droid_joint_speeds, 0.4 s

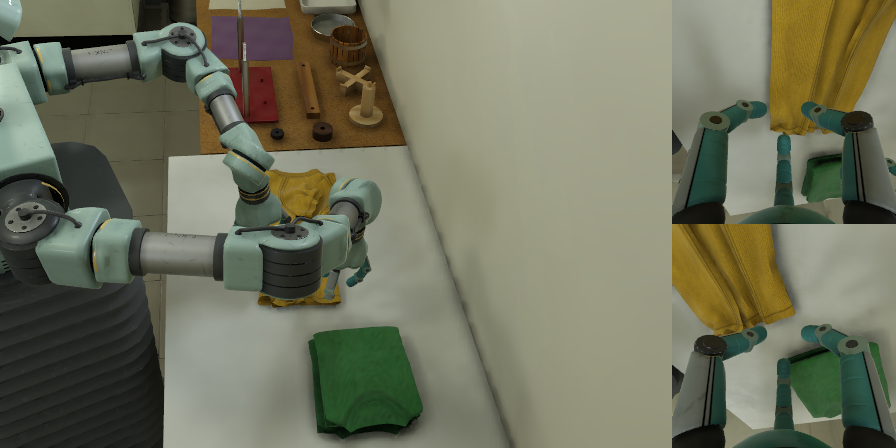R joints 96 38 -116 84 -100 80 -85, 548 -246 890, -5 8 -100, 23 -97 -9, 45, tips 0 -31 146, 27 15 147, -27 15 147. L joints 91 -2 -107 90 -121 85 78, 460 -99 894, 12 -3 -99, 98 15 11, 46, tips 0 31 147, 27 -15 147, -27 -15 146. Torso joints 386. Base. Camera 37 -1031 1995, 38 60 -71, 87 -48 6

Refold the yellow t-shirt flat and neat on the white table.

[-0.06, -0.11, 0.01, -0.12, -0.01, -0.05, -0.13, 0.68, 0.000, 0.000, 0.000, 0.000, 0.000, 0.000, 0.000, 0.000, 0.000, -0.09, -0.25, -0.01, -0.16, -0.07, 0.07, 0.31, 0.68, 0.000, 0.000, 0.000, 0.000, 0.000, 0.000, 0.000, 0.000, 0.000, 0.000, 0.000, 0.000, 0.000]
